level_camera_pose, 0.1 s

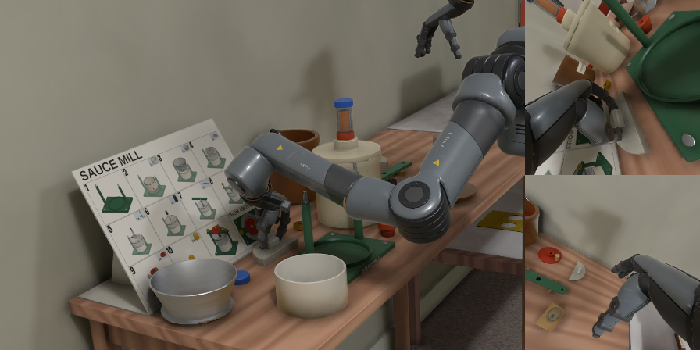R 433 352 2113, 0 100 0, -68 0 74, 96, tips 17 -13 122, 29 106 124, 6 107 125, -18 107 121. L -39 623 1587, -20 96 20, -51 7 -86, 21, tips 15 -20 123, 26 -69 124, 6 -44 72, -13 -40 64. Camera 660, -3 29 96, 100 9 0
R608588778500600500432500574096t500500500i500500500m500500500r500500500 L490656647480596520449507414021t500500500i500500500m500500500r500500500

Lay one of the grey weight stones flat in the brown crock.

L490655647480596520449507414006t504477494i498521493m500500497r500500497
